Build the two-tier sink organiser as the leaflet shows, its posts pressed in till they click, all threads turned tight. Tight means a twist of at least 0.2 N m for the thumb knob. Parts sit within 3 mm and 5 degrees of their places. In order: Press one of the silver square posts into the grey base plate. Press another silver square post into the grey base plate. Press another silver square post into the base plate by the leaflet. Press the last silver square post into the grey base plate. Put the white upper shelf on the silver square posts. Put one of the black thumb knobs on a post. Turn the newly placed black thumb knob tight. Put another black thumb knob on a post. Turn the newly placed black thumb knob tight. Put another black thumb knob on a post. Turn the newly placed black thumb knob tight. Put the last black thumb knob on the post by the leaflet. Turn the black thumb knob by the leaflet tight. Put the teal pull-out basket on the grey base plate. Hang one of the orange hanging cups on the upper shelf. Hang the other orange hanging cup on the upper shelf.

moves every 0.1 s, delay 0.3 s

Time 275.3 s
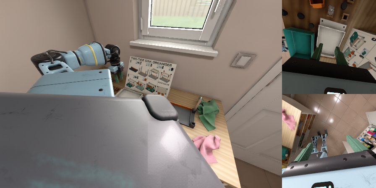C542 R584536180500600500529500404110e564515114 L453603403503600498545500589040e407544341 E572542

L469500509501500502500e497499496
hold
L500501501
hold
hold
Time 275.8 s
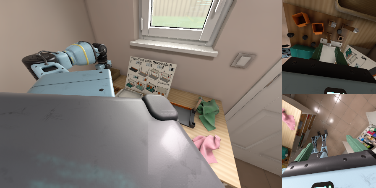C542 R584536180500600500529500404110e564515114 L433603409500600500545500589040e405544338 E572542

L501517500
L502534500
L502538500e502513503
L501535500e502513502
L500534500e503512504
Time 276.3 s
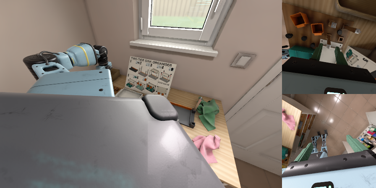C542 R584536180500600500529500404110e564515114 L434610409500600500545500589040e405545339 E572542

L500532500e503511503
L500519500
L500506500
hold
hold
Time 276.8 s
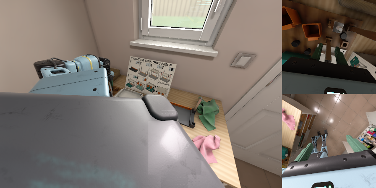C542 R583535180500600500529500404110e564515114 L434626409500600500545501589040e407551340 E572542

L500500500500500500460
hold
hold
hold
L500496501
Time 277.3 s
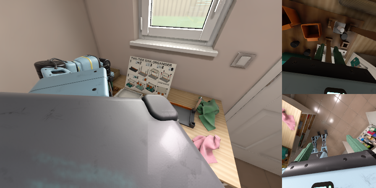C542 R583535180500600500529500404110e564515114 L434626409500600500545500589016e406551340 E572542

L501477501
L504458499
L518457491e495487494
L532469483e496492495
L542484478e500495500
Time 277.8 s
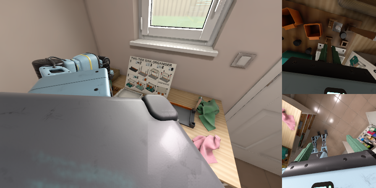C542 R583535180500600500529500404110e564515114 L435615409500600500545500589013e406547339 E572542

L547495476e503497504
L549499475e506499507
L549499475e508500510
L550500474e511501513
L549499475e514501516
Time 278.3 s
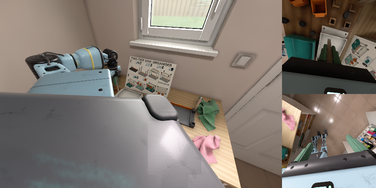C542 R584535180500600500529500404110e564515114 L457609397499600500545500589013e406545340 E572542

L549500475e517501518
L550499475e520501520
L550500474e524502522
L549499475e528502523
L549500475e533503524
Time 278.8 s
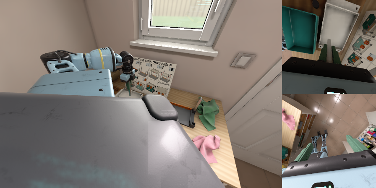C542 R584536180500600500529500404110e564515114 L483609383500600500545500589013e415545349 E572542

L549500474
L550499474
L549499475
L549499475
L549500474
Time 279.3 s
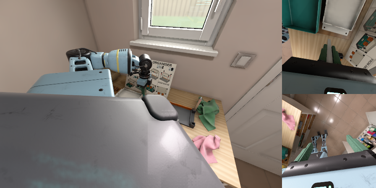C542 R584535180500600500529500404110e564515114 L510608369499600500545500589013e434546362 E572542

L549500474
L550499475
L550499475
L549499474e555501502
L548499475e552499499
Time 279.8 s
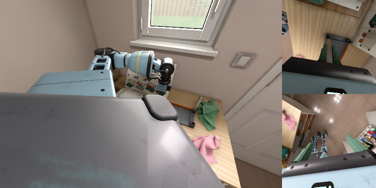C542 R584535180500600500529500404110e564515114 L536608355499600500545500589013e461548370 E572542

L549499475
L548500475
L550498474
L548502475
L544506477
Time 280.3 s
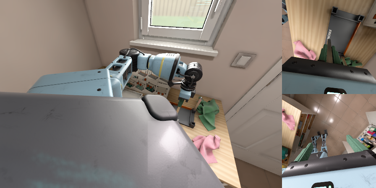C542 R583535180500600500529500404110e564515114 L562608341499600500545500589013e490549368 E572542

L532518484
L517527491
L506520497
hold
L500500501
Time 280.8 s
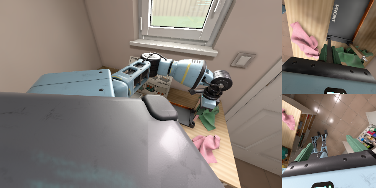C542 R583535180500600500529500404110e564515114 L582615331499600500545500589013e511553359 E572542

hold
L500501500
L500505500
L500510500499500501500
L500512500
L500512500
